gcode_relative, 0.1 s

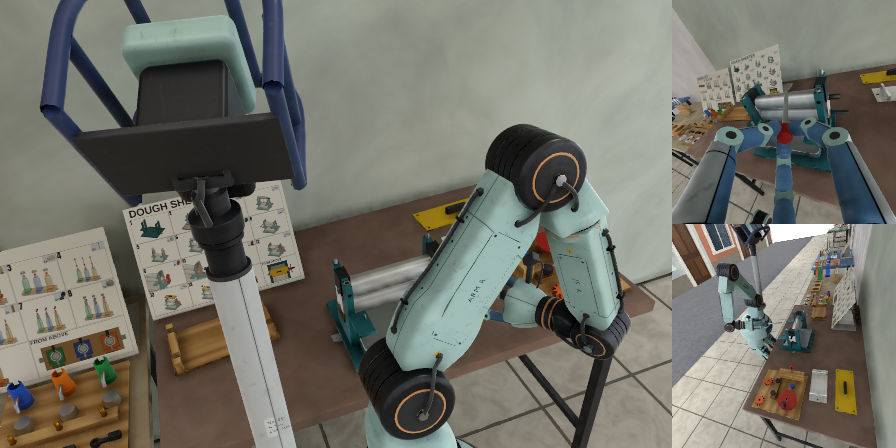R 185 -239 232, 88 44 -20, 16 -65 -74, 10, tips 0 -12 145, 12 7 146, -12 6 146. Base. Camera -534 196 978, 80 -19 -57, -29 -95 -10

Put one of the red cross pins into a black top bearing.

G91 G1 X-3.0 Y1.8 Z-6.5 A3.0 B-0.3 C-2.5 S31.3
